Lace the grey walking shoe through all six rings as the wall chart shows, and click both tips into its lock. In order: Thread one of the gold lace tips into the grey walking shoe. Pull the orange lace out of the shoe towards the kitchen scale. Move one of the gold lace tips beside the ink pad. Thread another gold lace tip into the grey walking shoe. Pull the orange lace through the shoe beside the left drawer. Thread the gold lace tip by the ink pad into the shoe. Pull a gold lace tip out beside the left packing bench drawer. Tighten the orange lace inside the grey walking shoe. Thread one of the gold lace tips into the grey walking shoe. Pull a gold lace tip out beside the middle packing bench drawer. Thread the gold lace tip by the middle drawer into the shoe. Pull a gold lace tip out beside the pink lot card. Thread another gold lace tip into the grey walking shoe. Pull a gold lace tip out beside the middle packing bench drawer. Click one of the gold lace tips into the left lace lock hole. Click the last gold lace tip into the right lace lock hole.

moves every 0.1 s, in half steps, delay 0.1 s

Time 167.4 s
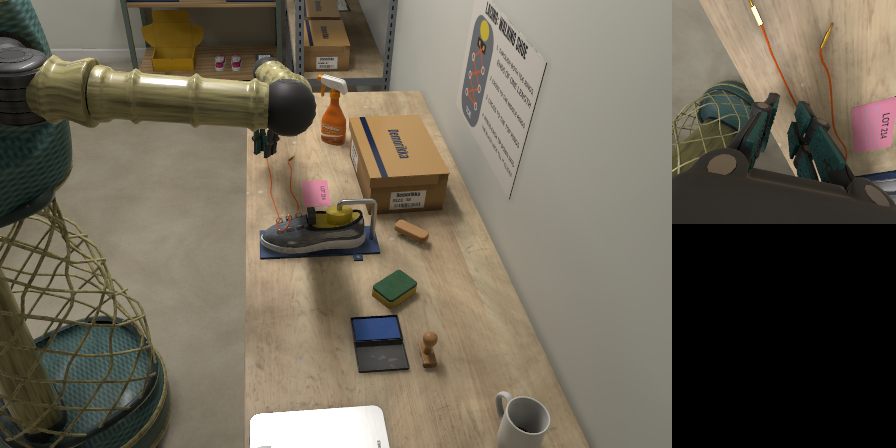C540 R457737629494599490589500454024e479645522

R495536574501448498500e487518581
R496532554501462498500e488518558
R497524534503476500500
R499512517503488500500
hold
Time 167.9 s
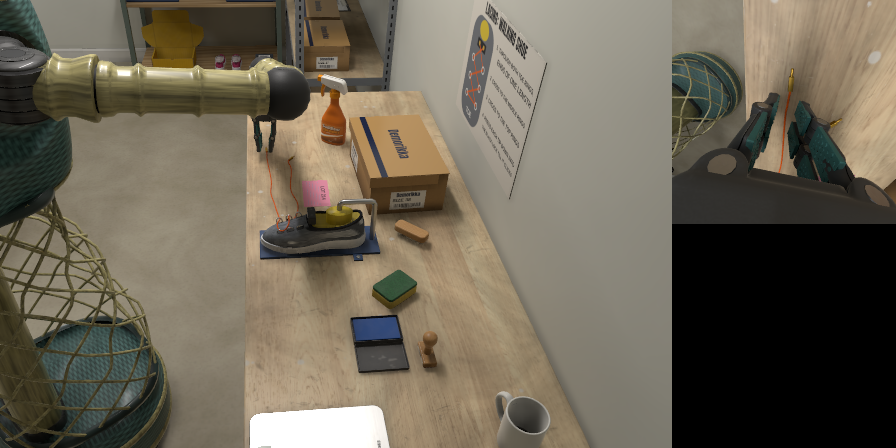C540 R455745647499599488600501497024e476649542

hold
R501500498
hold
hold
R498508499
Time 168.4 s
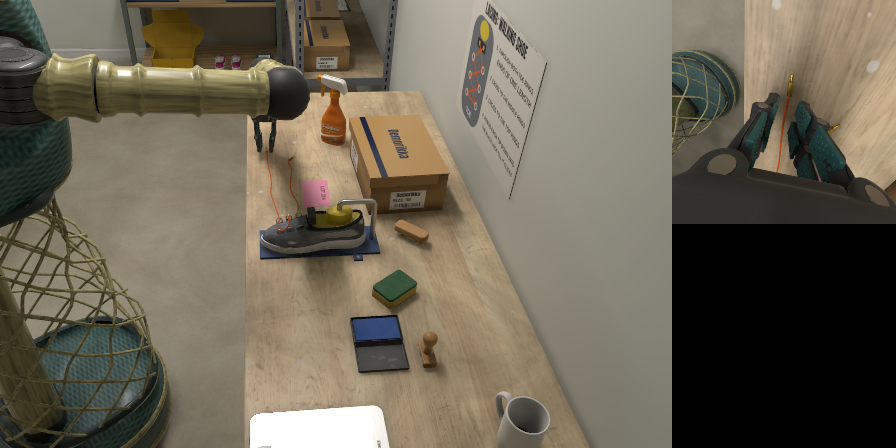C540 R455746648499599489600500499024e476649543

R498516499500500500496
R500522500
R500524500
R497518500
R497510500e499510502
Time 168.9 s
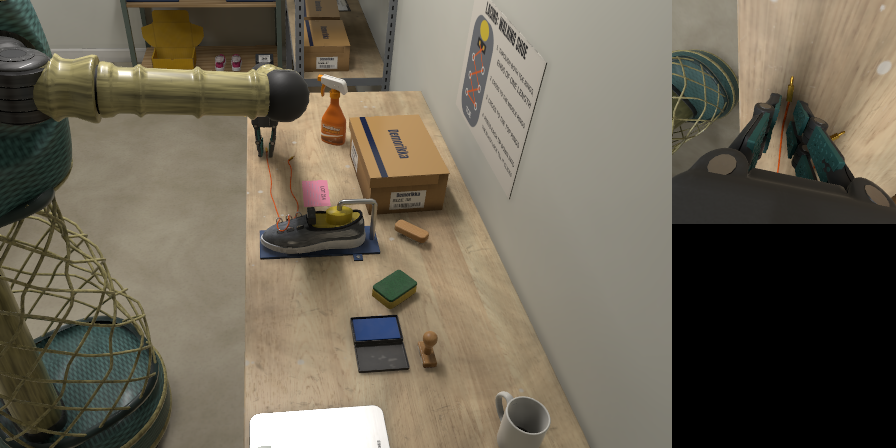C540 R455751648499599489600500499020e476651544

Re500508497
hold
hold
R498504499500500500480
hold
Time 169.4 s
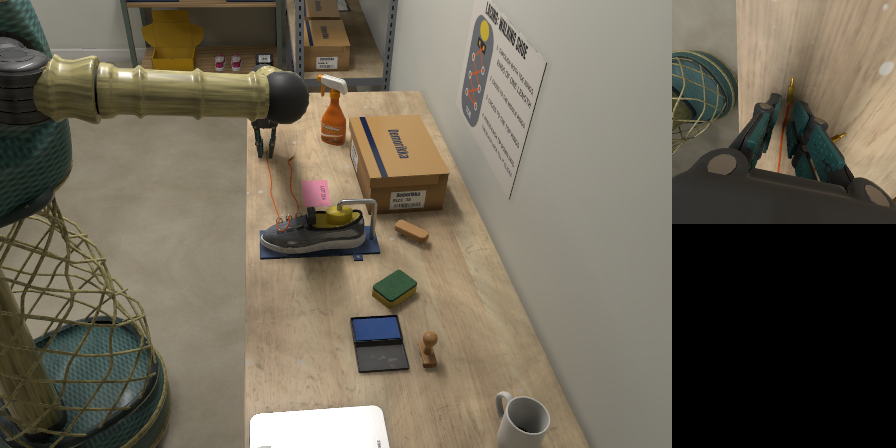C540 R455751648500599489600500499020e476652543

hold
R499502502
R499500502
R499490502
R500478500
R500470500
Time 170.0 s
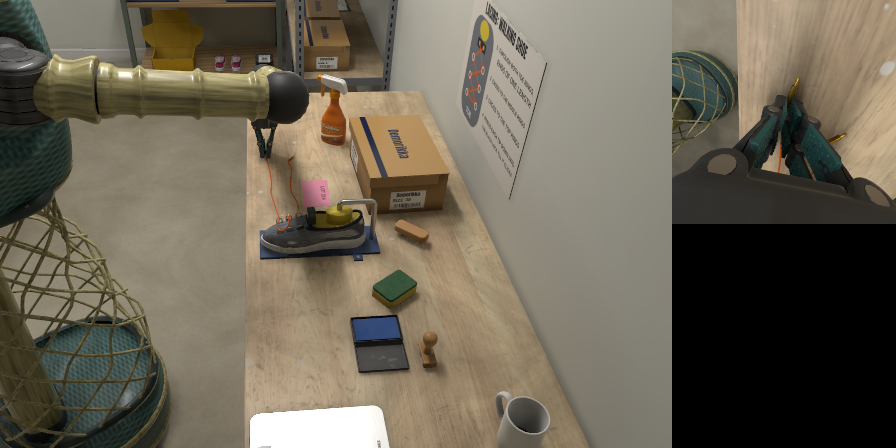C540 R455751648500599489600500499006e476652543

R500470500e502490494
R500480500
hold
hold
R499500502
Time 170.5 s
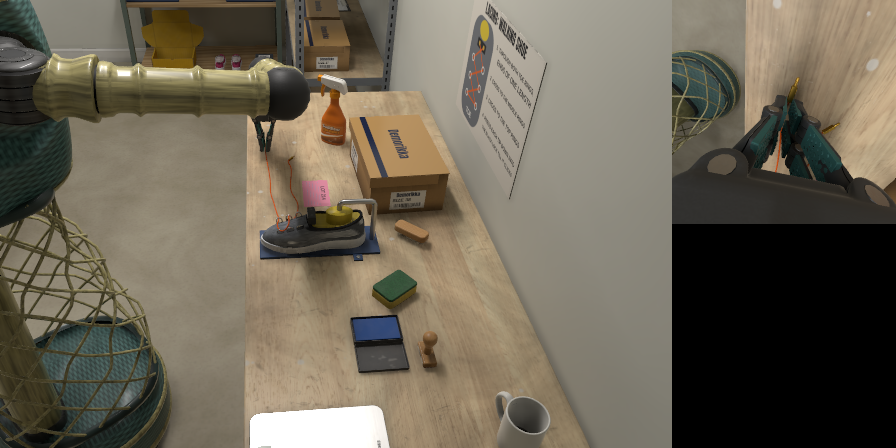C540 R455745647500599489600500499006e476649542

hold
R499496507
R498494514500502500500
R498490527500506500500
R496486536500506500500
R494484539500506500500e492498535
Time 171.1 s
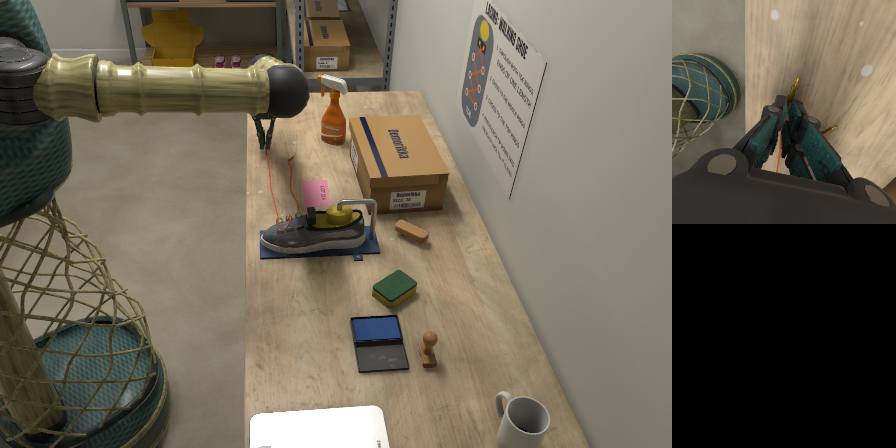C540 R455744651499599489600500496006e476648545

R496486536498506499500e491500532
R497488526500504500500e494502523
R499492517
R499498507501502498500
hold
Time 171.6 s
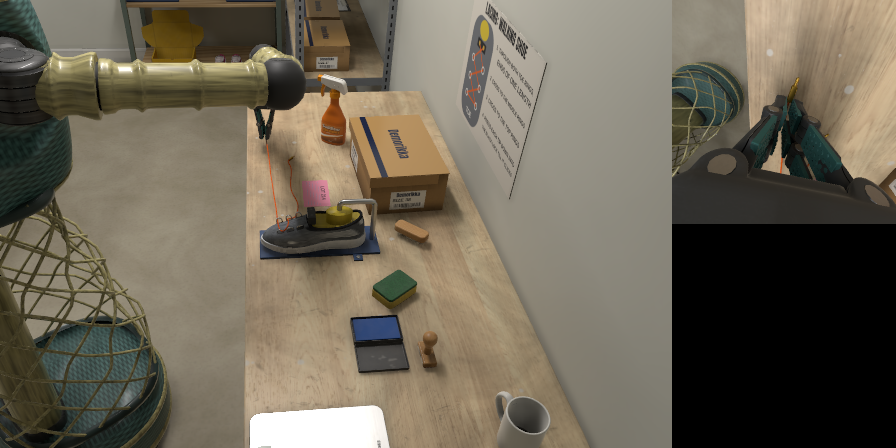C540 R454741659499599489600500492006e474648552

R497500500500500500500
hold
hold
hold
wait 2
R501496493500512500500
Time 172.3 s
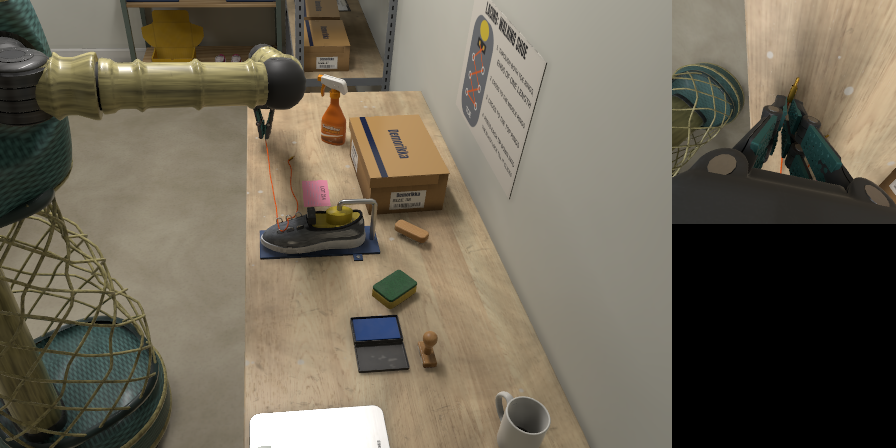C540 R454741659499599489600500492006e474648553

R503494484500528500500
R507488472503550500500e511498462
R508486462503568500500e514500446
R511486459501576498500e513502441
R511486462501578498500e511500447
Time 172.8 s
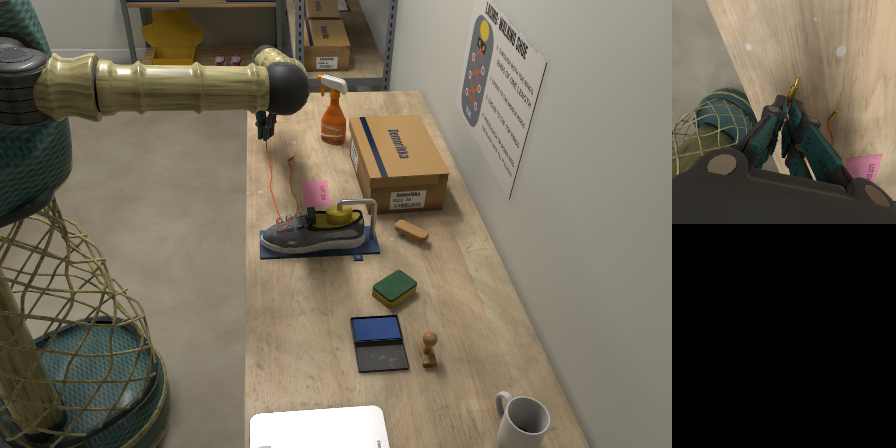C540 R455738652495600492587500451006e476647545

R511486465501578498500e510498448
R512488461503578497500e509494445
R513490451501576498500e509496437
R514488439501572498500e508496425
R517490423500568500500e506494409
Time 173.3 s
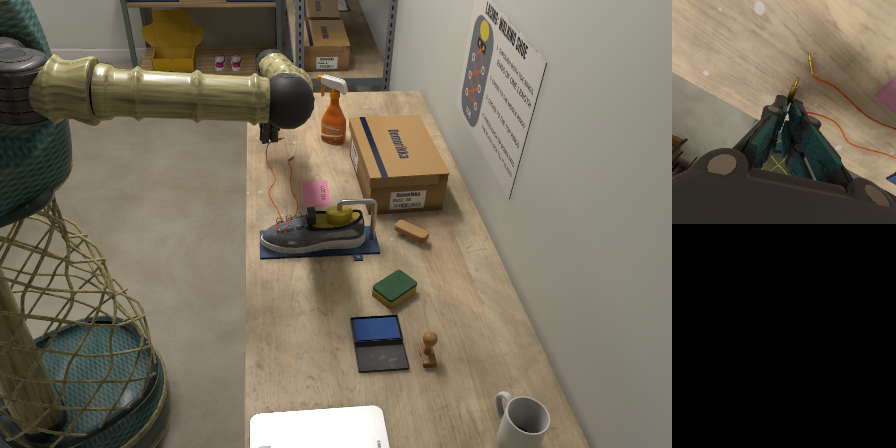C540 R459735640494600498532500405006e479646529

R517492408499564502500e503494400
R518492398500560503500e497496388
R519492390500558503500e491494383
R517494389499558504500e485496378
R516492391499556504500e479492378
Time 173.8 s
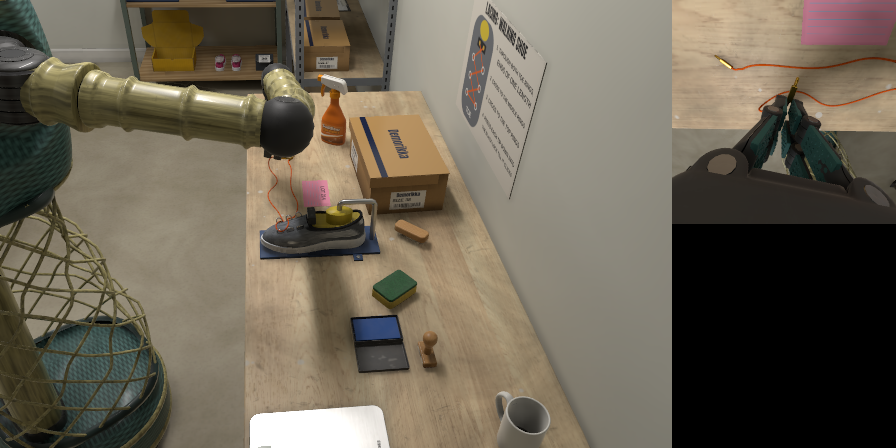C540 R464733614493600503474501403006e479645500

R513490391500552506500e472490378
R507484391502546507500e463492373
R497480391505538509500
R492478391508530509500
R491476393509526511500
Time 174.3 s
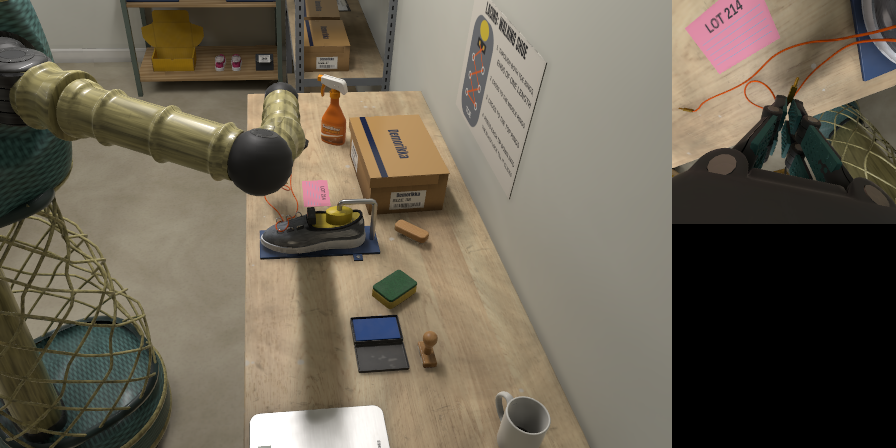C540 R466729584489599511436501423006e470643465

R489476397511526509500
R496482408515524504500
R502490416518524497500
R511498428522524487500
R516504438524524478500
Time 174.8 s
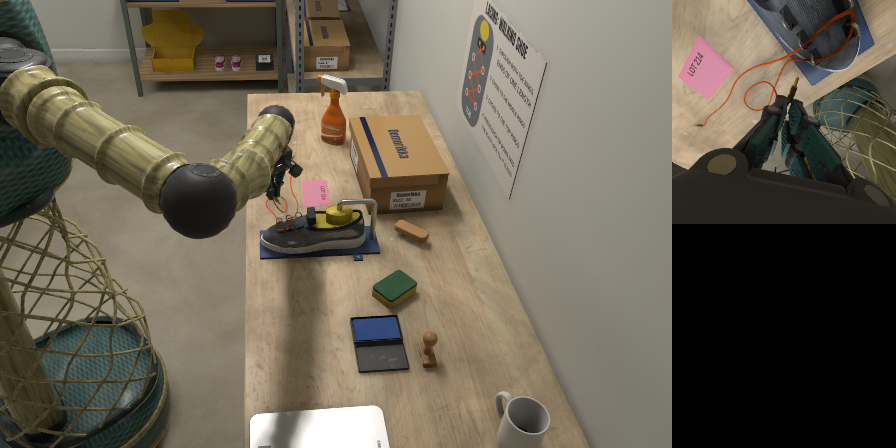C540 R466725558491596528419510442006e450639431

R517508446523522475500
R516508453522522477500
R513506466518516481500
R510502479510510488500
R505502491505504494500
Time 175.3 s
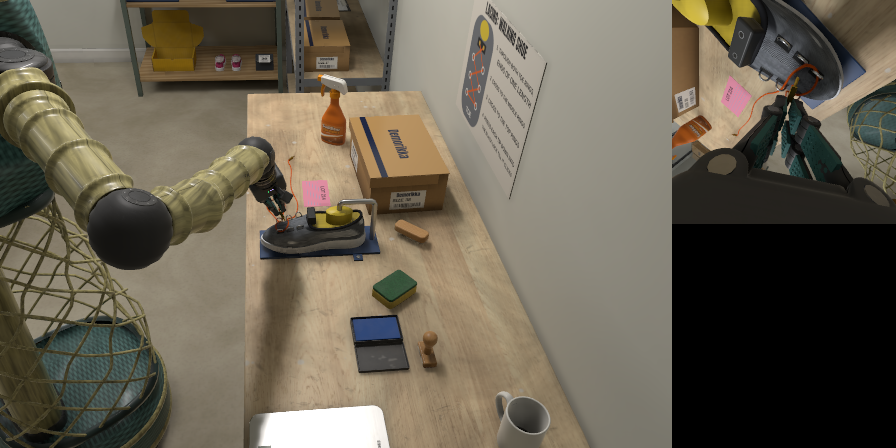C540 R470727545516588545415535461006e429637411

R501500498
hold
hold
R501502498
R504504498
R505510497
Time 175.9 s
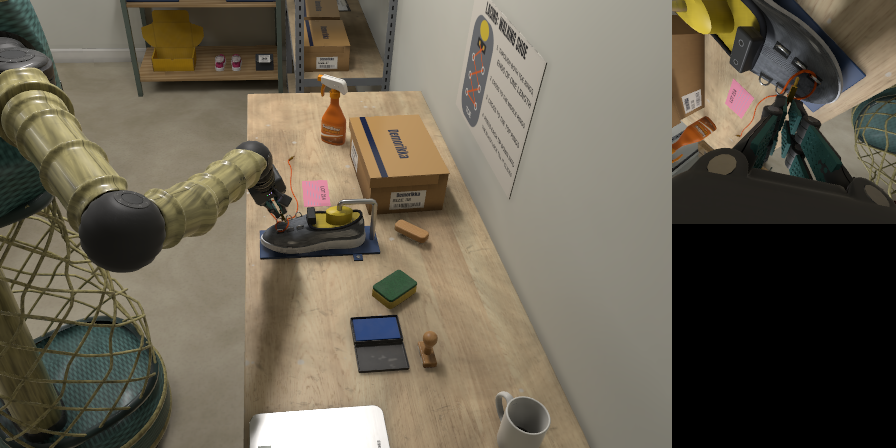C540 R470727544518587546415537463006e427637410

R508514496
R509516492
R510514488
R513512482498502499500
R515514479e498494496
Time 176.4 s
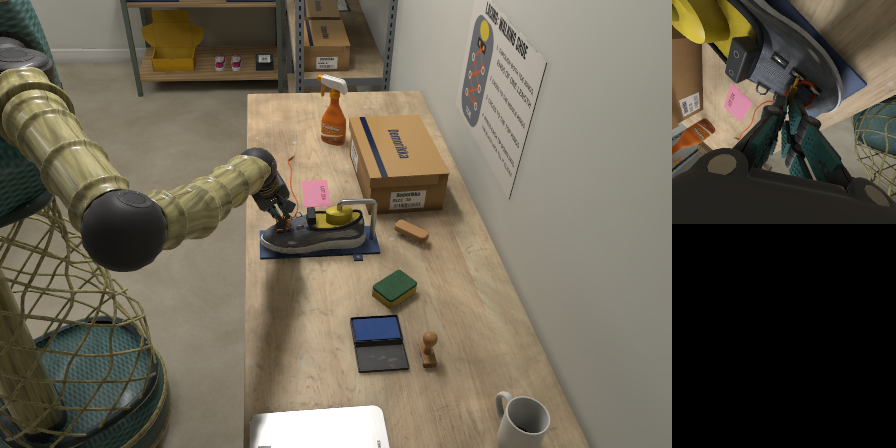C540 R472730543517587547415537462006e427637410

R515512479e498494499
Re500496500
R502500494
R501500496497502500510
R500500494497500500509
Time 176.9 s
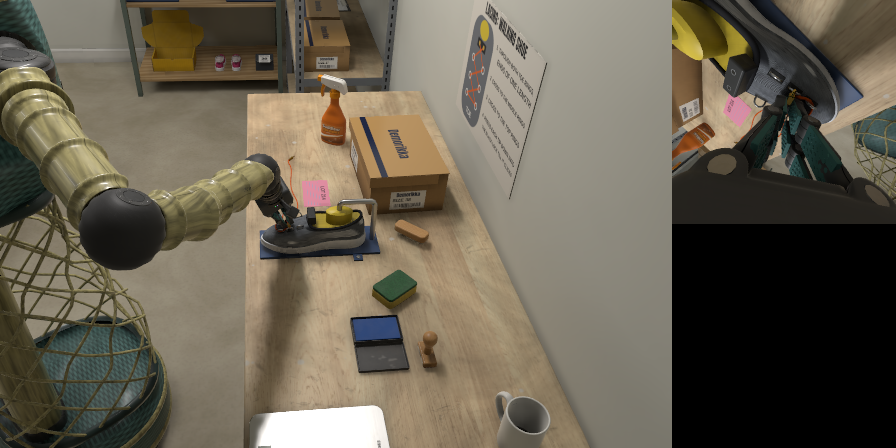C540 R475732540518587546415537463006e427636410

R500500497
hold
R501498496
R498490493
R495480488
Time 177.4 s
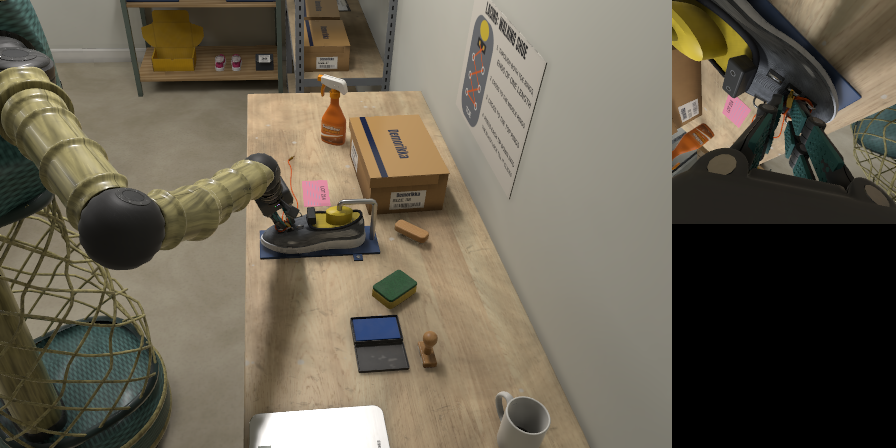C540 R475732540518587546415537462015e427636410

R493472484
R493472486502504501500
R498486480504516508500
R507504470506528515507
R515518458506534518500
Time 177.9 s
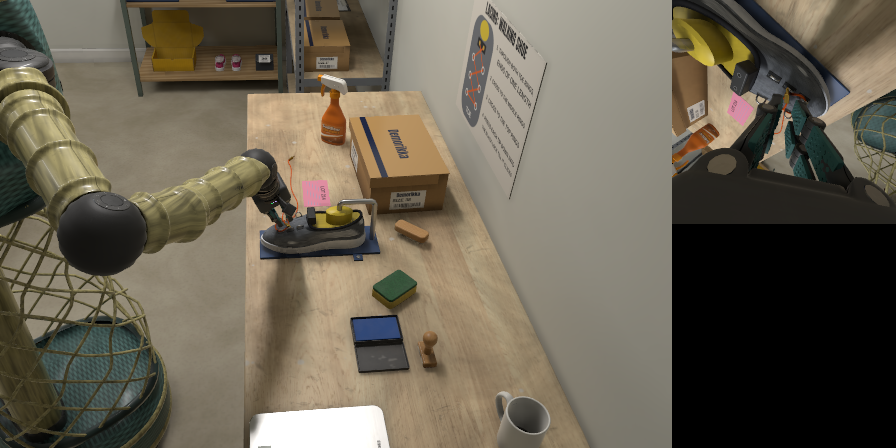C540 R474727536518587545412535468015e421634405

R518524450507534516516
R516524462504522511500
R515520476
R508512491
R503504497
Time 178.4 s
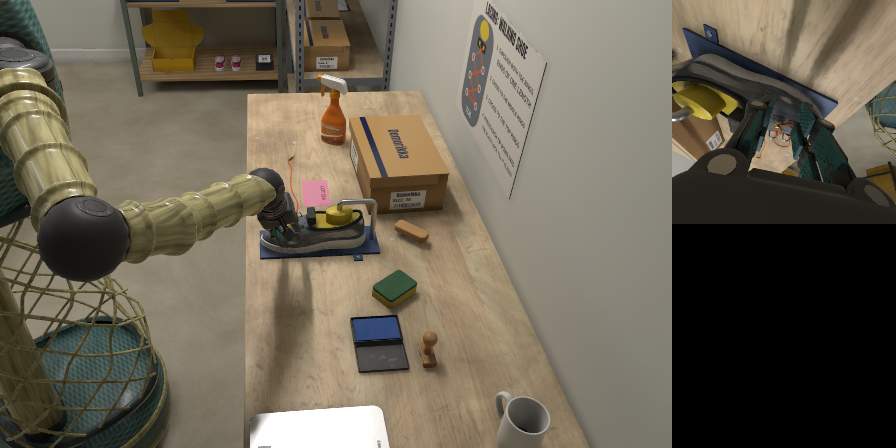C540 R478733525518587545404525490032e416634402

hold
hold
R496494507497496500500
R494488513493490499494
R488482524486480498500
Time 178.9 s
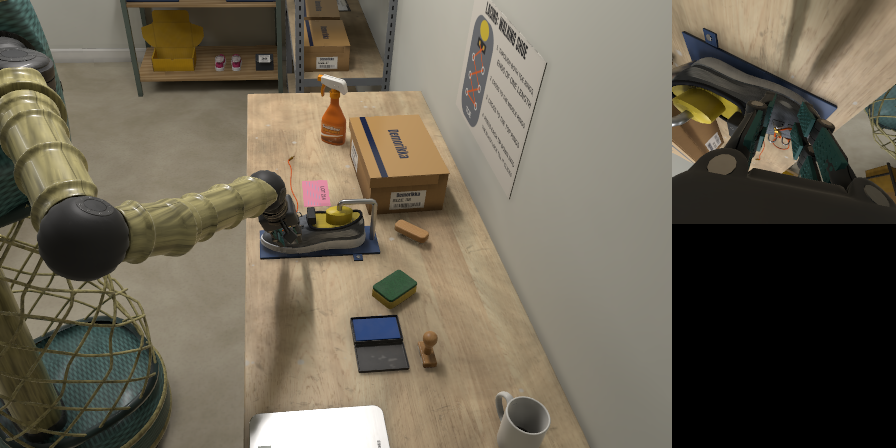C540 R479733525517588545404525488032e417634403

R486478532480472499491
R485480540479470500500
R487484544479470500496
R487492544480470499500
R488494542480472499500
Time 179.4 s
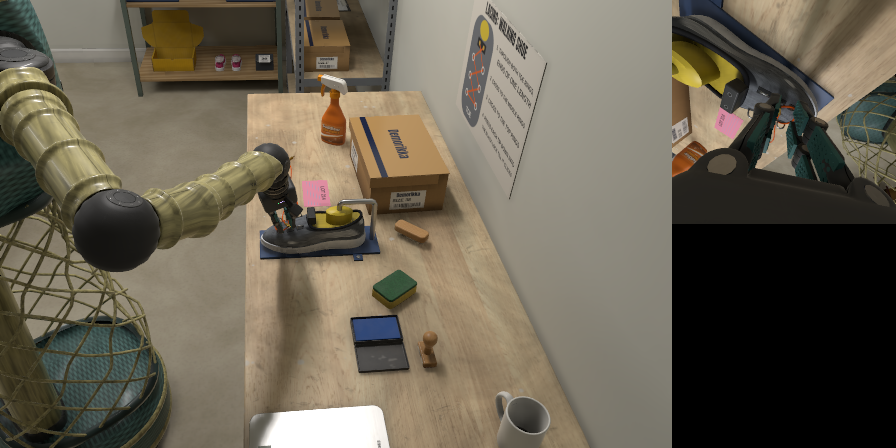C540 R475728534509594533410522462018e427636410

R491496532484480500500
R496498520492488501500
R498500509
R497500503498498499500
R497500500
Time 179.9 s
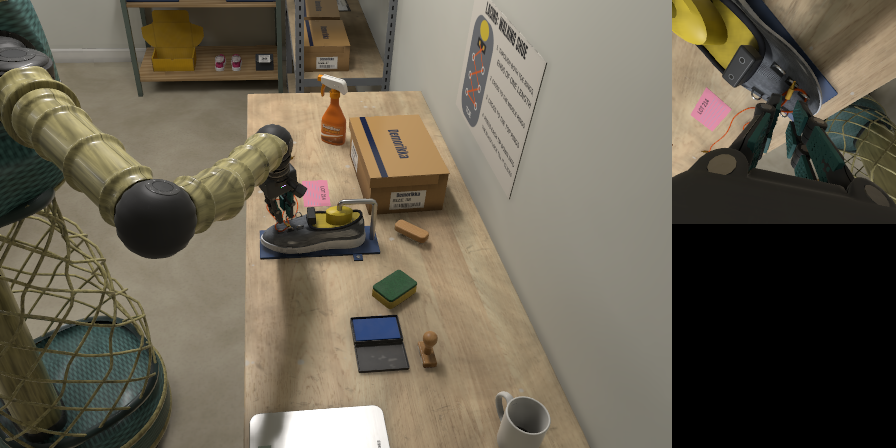C540 R474728541504597523417517446018e437637418

hold
hold
R499502502
R500506503500500500495
R500512506
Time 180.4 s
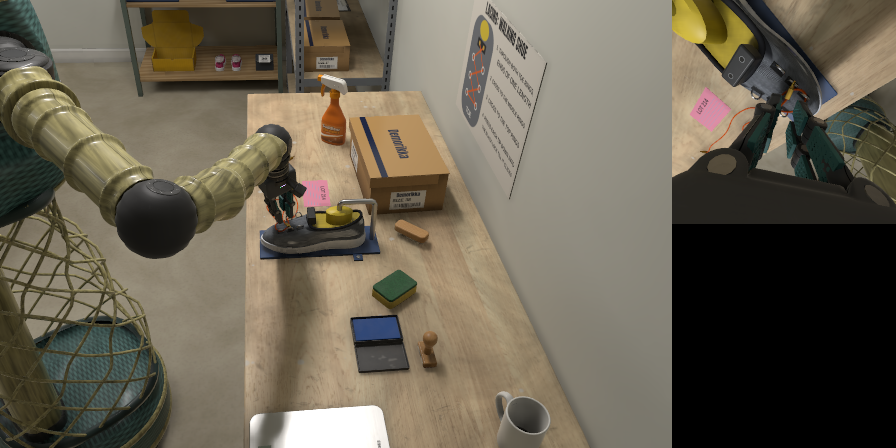C540 R473728541505597523418517446018e437637418

R500516506
R500516506
R500512506
R500506503
R499504502
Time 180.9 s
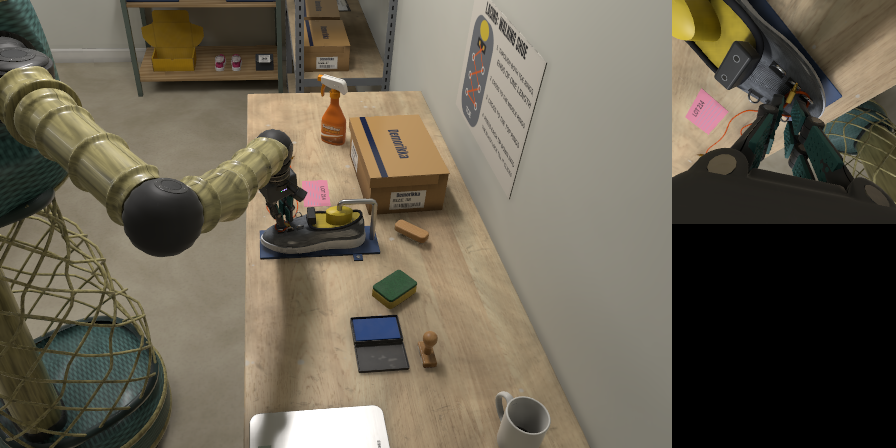C540 R474732542505597523418517446013e439638420

hold
hold
R500498500500500500487
hold
hold
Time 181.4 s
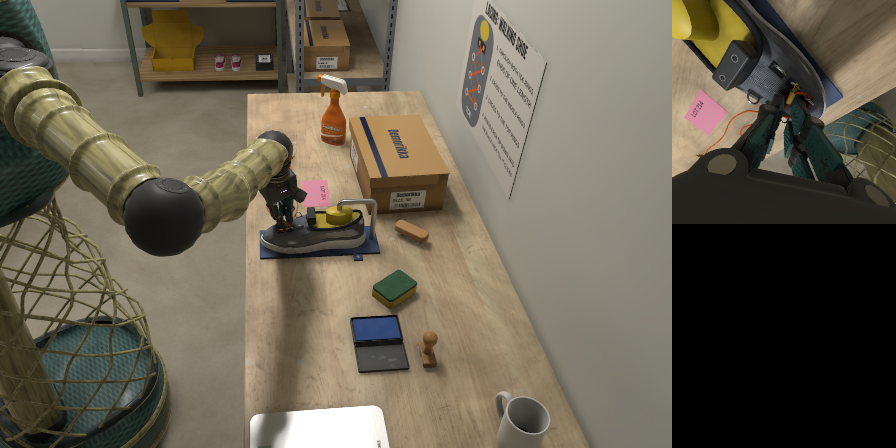C540 R474732542505597523418517446007e439638420

hold
hold
R497494500
R496490502
R496484502504502501500
R496482502509502502500
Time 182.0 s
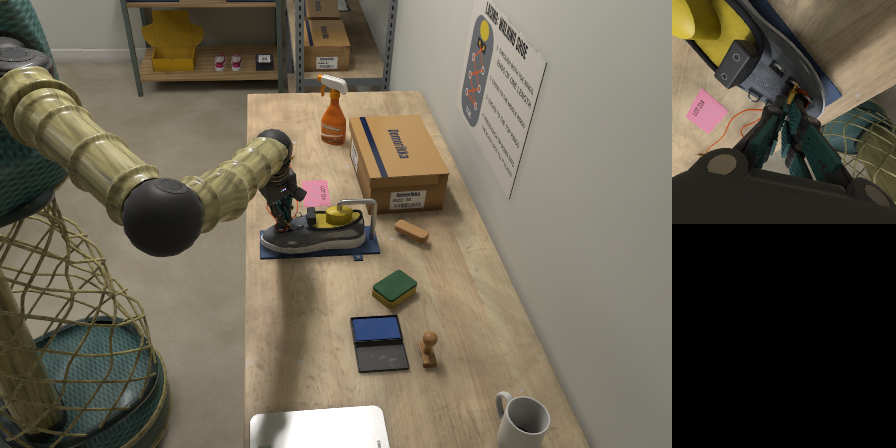C540 R473731542505597523418517446006e439638419

R496484502519504503500
R495490503527506505500
R496494502533506507500
R497494503536506507500
R497494503537506505500
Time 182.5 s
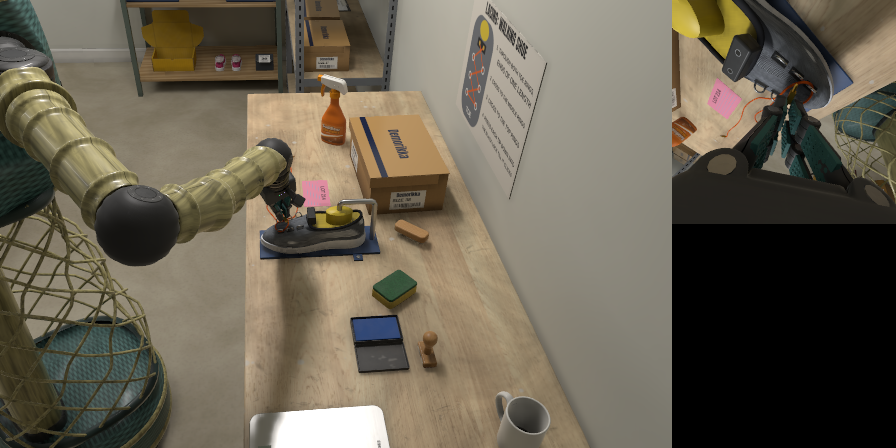C540 R473728543502590543415524454006e431637413

R499494502537508505500
R497496500535508505500e470492477
R499494502533506504500
R499496502526506503500
R500498500516504503500
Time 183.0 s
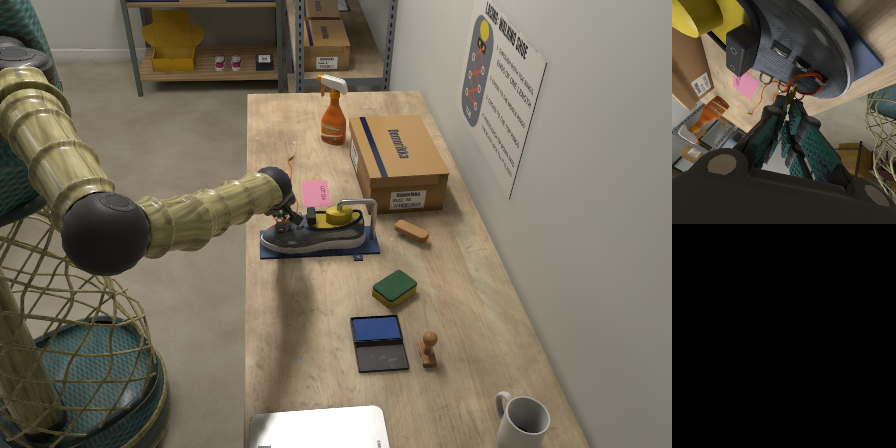C540 R472727543502572569411532468006e422635406

R499498502507502501500
hold
hold
hold
R500504500
R503508503500504503500
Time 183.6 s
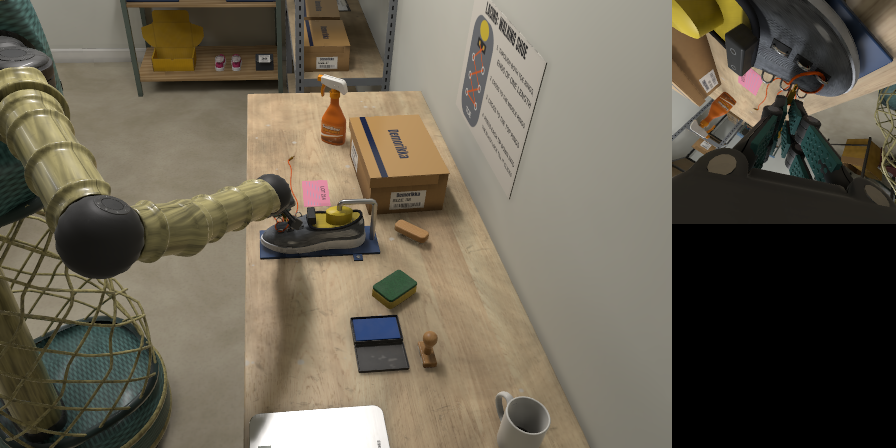C540 R472726543502569573410533471006e421635405

R506510505502506504500
R507512504502508504500
R507510495
R506508487
R507504482
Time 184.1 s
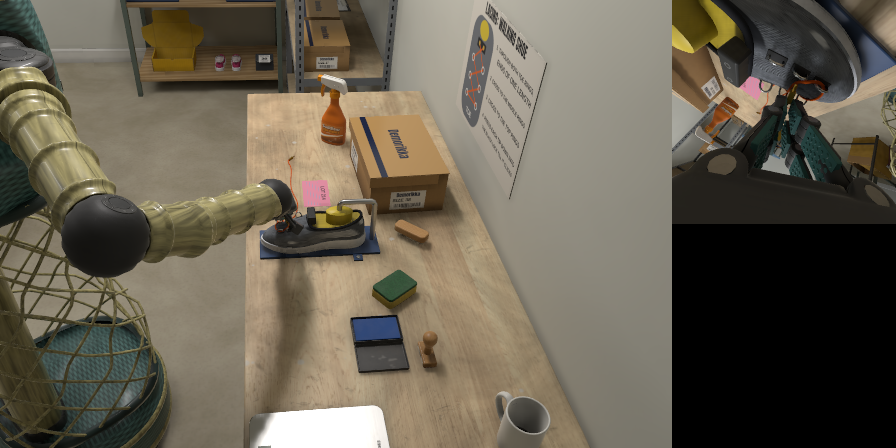C540 R474729543504568573408531476006e422636406

R505504481
R503506484
R503506487
R503502490
R502502494
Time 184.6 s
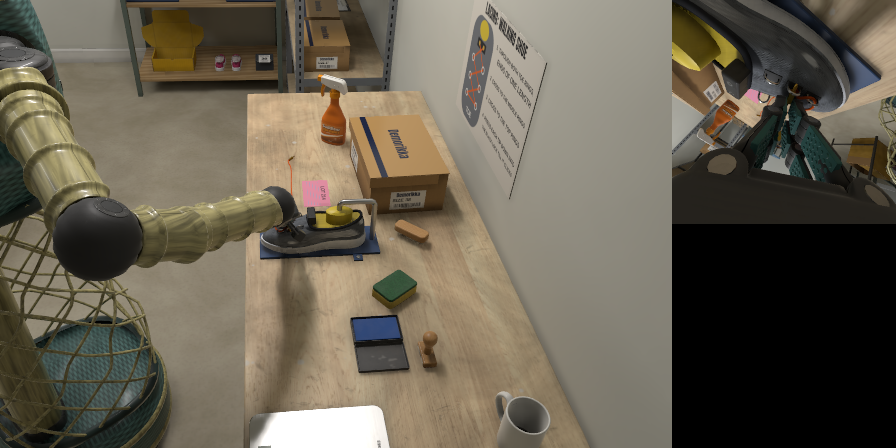C540 R476731539504568573408531476006e420636405

hold
R500500500
hold
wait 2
R499498502
R497494503
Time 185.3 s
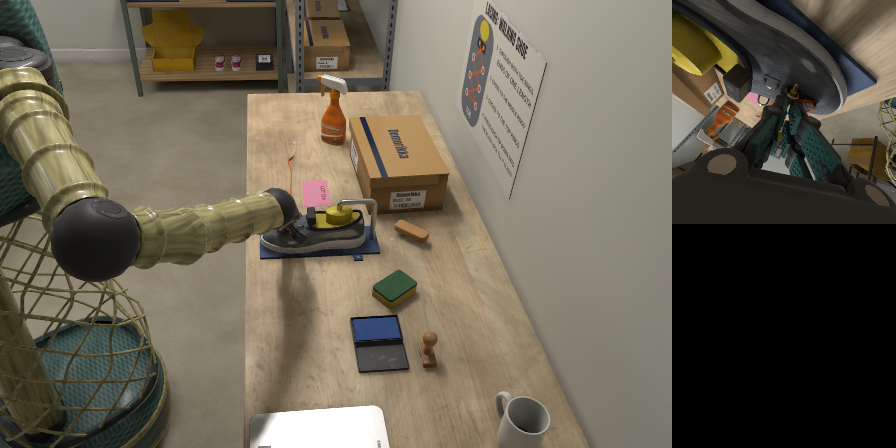C540 R476731538504568573408531476006e419636404

R499494504
R499494504
hold
hold
R499494504
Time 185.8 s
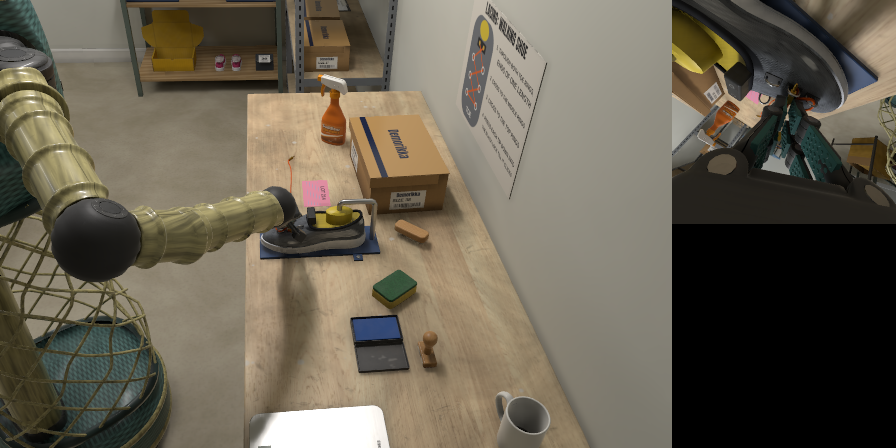C540 R476730538504568573408531476006e419636404

R498494506
R497494510
R494494513
R494496510
hold
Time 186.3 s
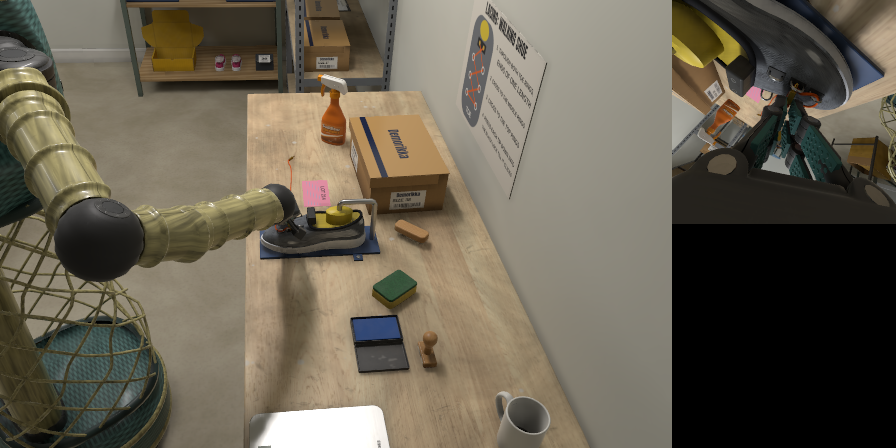C540 R476729540504568573408531476006e420636405

R497498503
hold
hold
R498502499500498497500
R497500500498494496500
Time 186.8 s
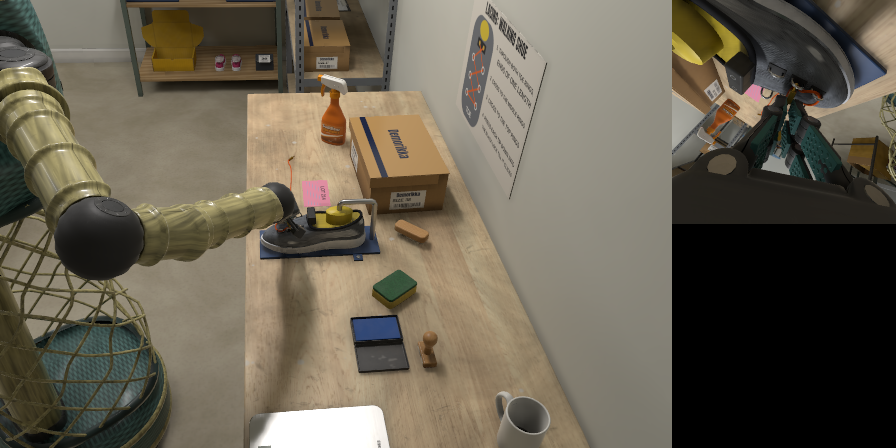C540 R475729540504568573408531476006e420636405

R496500499498490496500
R494502498497488495500
R497504495497490495500
R501502493498492496500
R502502491
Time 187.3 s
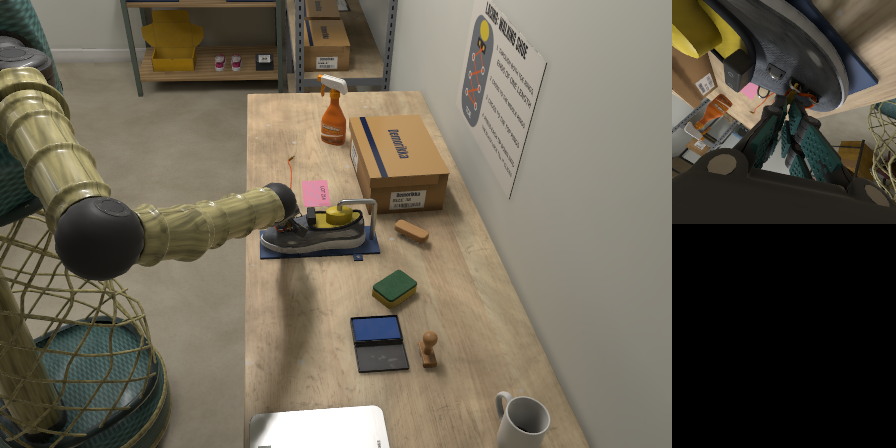C540 R475730539501570572412535467006e420636405

R504504493
R502502494
R501500496500498500500
hold
R500500500
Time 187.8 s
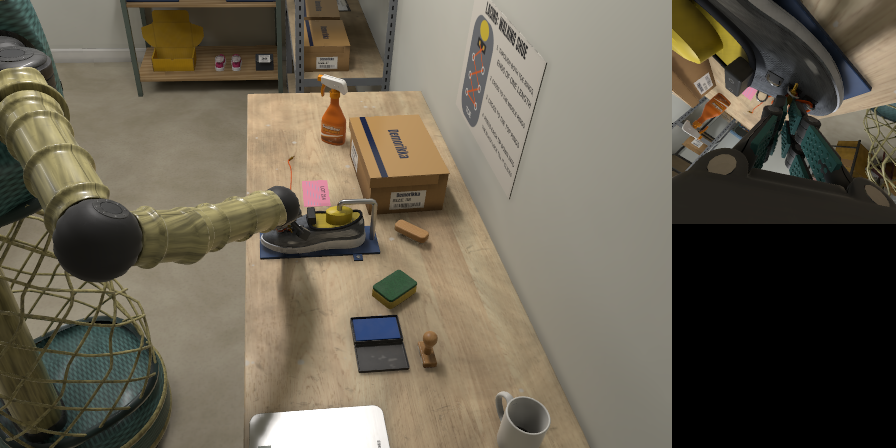C540 R476731537499569572413535465006e420637405

hold
hold
R500500500498500499510
R500500500498500499507
R499500502500500500500
hold
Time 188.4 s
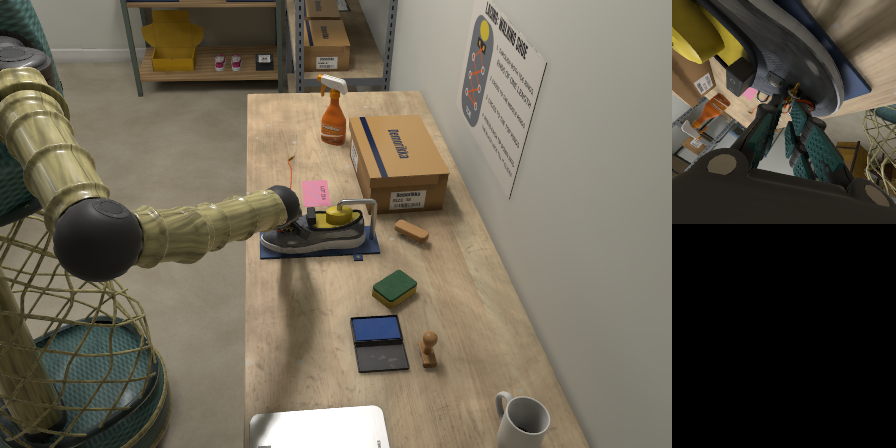C540 R476731537500570572413536465013e420637405

R497494497
R494484495
R494474492
R492470491
R495480488494508500503
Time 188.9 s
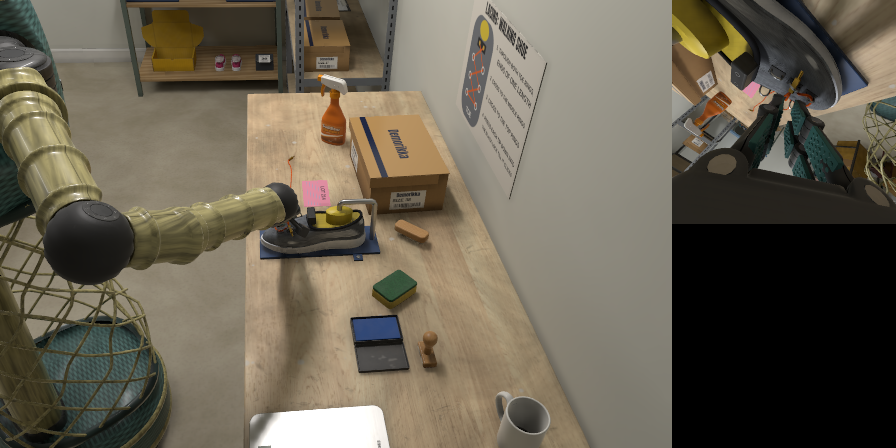C540 R475727536500570572413536466013e417636403

R503496481485520503500
R508510475476528504506
R510516472473530504500e506474505
R512520471476528504507
R513524469477526502500
